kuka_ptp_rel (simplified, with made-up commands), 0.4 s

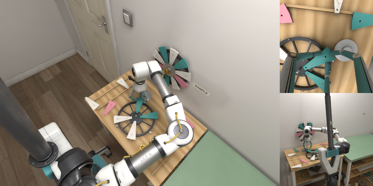R joints 108 19 -87 84 -86 95 -88, 579 39 41, 0 0 -100, 90 -45 0, 37, tips 0 -24 197, 21 11 197, -22 15 198. Torso joints 184. Camera 223 -313 867, 40 39 -83, 71 -71 1

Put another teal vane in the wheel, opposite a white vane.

PTP_REL {A1 -0.48, A2 0.47, A3 -0.18, A4 1.63, A5 -1.52, A6 -1.65, A7 1.56}
GRIP(22.0)
